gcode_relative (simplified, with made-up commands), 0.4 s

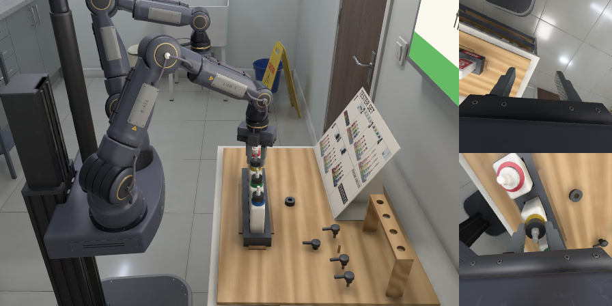R 472 -3 166, 0 0 -100, 90 -43 0, 32. L 320 329 294, 0 0 -100, -23 97 0, 67. Base. Camera 292 -1119 907, 7 84 -53, 100 -9 0

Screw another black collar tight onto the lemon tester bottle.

T1 G91 G1 X-0.4 Y0.4 Z-0.8 A-0.1 B0.2 C-0.1 S42.2
